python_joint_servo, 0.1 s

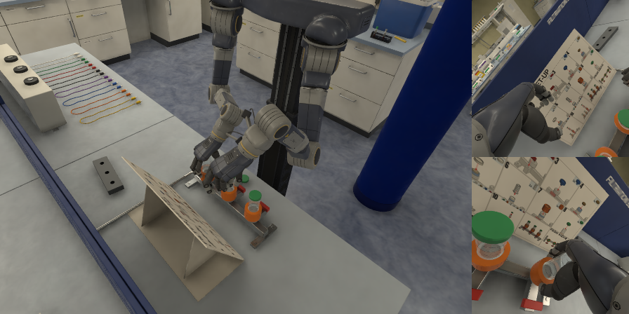R joints -22 11 -33 94 -28 -88 65, 391 29 107, 0 0 -100, 98 -20 0, 51, tips 15 13 124, 24 79 125, 7 80 125, -10 43 56, -22 42 51. L joints 34 34 -24 104 35 -100 -19, 501 239 282, 0 0 -100, -90 44 0, 56, tips 15 -11 124, 24 -82 126, 6 -82 125, -10 -40 66, -22 -39 59. Torso joints 765. Base. Camera 874 627 895, -53 -50 -68, -71 70 4
right.servo_j([-0.390, 0.184, -0.583, 1.648, -0.487, -1.536, 1.130])
right.gripper.move(0.051)
right.move_thumb(0.015, 0.013, 0.124)
right.move_index(0.024, 0.079, 0.125)
right.move_middle(0.007, 0.080, 0.125)
right.move_ring(-0.010, 0.043, 0.056)
right.move_little(-0.022, 0.042, 0.051)
left.servo_j([0.602, 0.599, -0.420, 1.815, 0.603, -1.746, -0.336])
left.gripper.move(0.056)
left.move_thumb(0.015, -0.011, 0.124)
left.move_index(0.024, -0.082, 0.126)
left.move_middle(0.006, -0.082, 0.125)
left.move_ring(-0.010, -0.040, 0.066)
left.move_little(-0.022, -0.039, 0.059)
torso.move(0.765)
base.move(0.000, 0.000, 0.000)

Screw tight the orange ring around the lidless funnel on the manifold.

right.servo_j([-0.539, 0.348, -0.540, 1.466, -0.476, -1.834, 1.595])
right.gripper.move(0.037)
right.move_thumb(0.016, 0.029, 0.122)
right.move_index(0.023, 0.072, 0.125)
right.move_middle(0.006, 0.073, 0.123)
right.move_ring(-0.011, 0.043, 0.056)
right.move_little(-0.021, 0.041, 0.052)
left.move_ring(-0.010, -0.040, 0.065)
left.move_little(-0.021, -0.040, 0.059)
